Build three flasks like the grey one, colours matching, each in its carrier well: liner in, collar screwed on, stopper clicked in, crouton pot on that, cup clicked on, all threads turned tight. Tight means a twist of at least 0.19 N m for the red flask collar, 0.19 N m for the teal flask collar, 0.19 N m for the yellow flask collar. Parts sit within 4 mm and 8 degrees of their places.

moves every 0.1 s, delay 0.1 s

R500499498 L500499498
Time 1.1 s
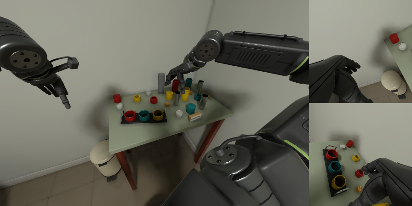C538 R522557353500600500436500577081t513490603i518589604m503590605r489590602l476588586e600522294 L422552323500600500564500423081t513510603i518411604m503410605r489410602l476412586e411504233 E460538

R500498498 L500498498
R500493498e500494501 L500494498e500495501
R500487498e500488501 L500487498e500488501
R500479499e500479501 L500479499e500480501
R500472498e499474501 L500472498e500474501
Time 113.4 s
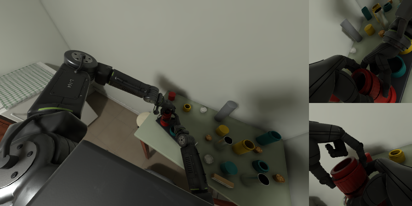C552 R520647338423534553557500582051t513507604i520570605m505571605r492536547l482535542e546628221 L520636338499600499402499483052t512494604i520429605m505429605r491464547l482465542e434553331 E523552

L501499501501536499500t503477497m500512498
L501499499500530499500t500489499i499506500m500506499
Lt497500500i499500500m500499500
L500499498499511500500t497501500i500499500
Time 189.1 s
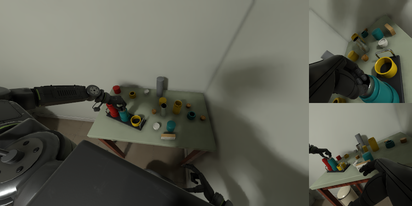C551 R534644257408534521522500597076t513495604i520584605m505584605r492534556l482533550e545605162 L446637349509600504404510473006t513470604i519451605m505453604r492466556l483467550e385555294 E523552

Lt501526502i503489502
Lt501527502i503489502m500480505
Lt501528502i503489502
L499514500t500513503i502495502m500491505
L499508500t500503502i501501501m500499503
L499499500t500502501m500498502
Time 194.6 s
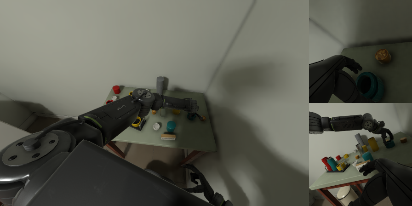C552 R534644257408534521522500597076t513495604i520584605m505584605r492534556l482533550e545605160 L569660351500600500431500427068t513501604i520420606m505420605r492467555l482467550e486585317 E523552

Lt500494500i500504500m500505500
Lt500494500i500504500m500505500
Lt500495500i500504500m500505500
Lt500500501i500504500m500500499
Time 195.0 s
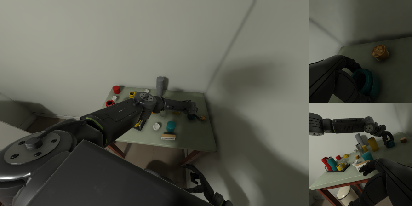C552 R534644257408534521522500597076t513495604i520584605m505584605r492534556l482533550e545605160 L569664351500600500431500427056t513494604i520425606m505426605r492467555l482467550e487587315 E523552

Lt500490500m500504499l500500499
Lt501478498i500508500m500509499r500500498l500500498
Lt502470494i499512499m500513498
Lm500514498r500500497l501500498
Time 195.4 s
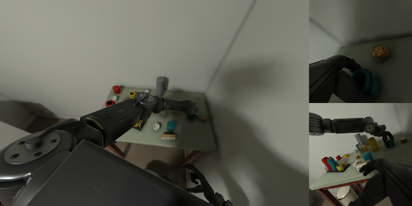C552 R534644257408534521522500597076t513495604i520584605m505584605r492534556l482533550e545605160 L569664351500600500431500427053t512492605i520426605m505427605r492467554l482467549e487587315 E523552

Lt502472494i499515499m500515497l501499498
L499498499r500500498
L498489499r500500498l500500498
L495478498500501500500
L488462496500502500500r500500498l500500498e474478525
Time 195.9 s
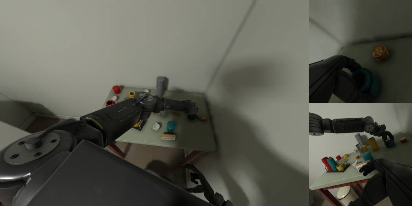C552 R534644257408534521522500597076t513495604i520584605m505584605r492534556l482533550e545605160 L569663351500600500431500428052t513491605i521426605m505427605r492467551l482467546e487587315 E523552

L479450493500503500500e463471531
L469444489500505500500e452466533
L460443486500506500500r500499498l500499499e444467530
L453446483500507500500e441467526
